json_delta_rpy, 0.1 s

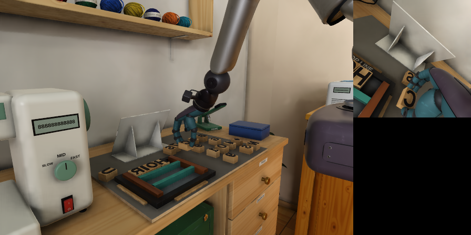R 539 -6 831, 0 0 -100, 100 -1 0, 38, tips 15 19 125, 24 72 125, 7 72 126, -11 43 56, -22 41 51. Base. Camera 63 521 1062, 69 -70 -20, -72 -70 -1

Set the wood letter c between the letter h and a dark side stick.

{"arm": {"position": {"x": -1.4, "y": 17.9, "z": -0.6}, "grip": 0.24}}
